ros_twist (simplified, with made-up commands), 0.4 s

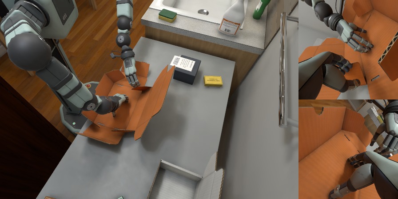R 392 -305 15, 1 0 -100, 26 97 0, 80, tips 13 -7 104, 18 85 105, 3 86 105, -11 85 102. L 453 -186 69, 37 -18 -91, -13 96 -25, 31, tips 12 -17 104, 18 -61 105, 3 -61 105, -11 -62 102. Base. Camera 593 -722 773, -7 53 -84, 99 13 0

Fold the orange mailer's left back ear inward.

right_twist: {linear: {x: 0.000, y: 0.001, z: 0.001}, angular: {x: 0.00, y: 0.00, z: 0.00}}
right_gripper: {position: 0.078}
right_thumb: {thumb_x: 0.000, thumb_y: 0.000, thumb_z: 0.000}
right_index: {index_x: 0.000, index_y: 0.000, index_z: 0.000}
right_middle: {middle_x: 0.000, middle_y: -0.003, middle_z: -0.002}
right_ring: {ring_x: 0.000, ring_y: 0.000, ring_z: 0.000}
left_twist: {linear: {x: -0.016, y: 0.099, z: -0.003}, angular: {x: -0.10, y: 0.05, z: -0.06}}
left_gripper: {position: 0.031}
left_thumb: {thumb_x: 0.000, thumb_y: 0.000, thumb_z: 0.000}
left_index: {index_x: 0.000, index_y: 0.000, index_z: 0.000}
left_middle: {middle_x: 0.000, middle_y: 0.000, middle_z: 0.000}
left_ring: {ring_x: 0.000, ring_y: 0.000, ring_z: 0.000}
cmd_vel: {linear: {x: 0.000, y: 0.000}, angular: {z: 0.000}}
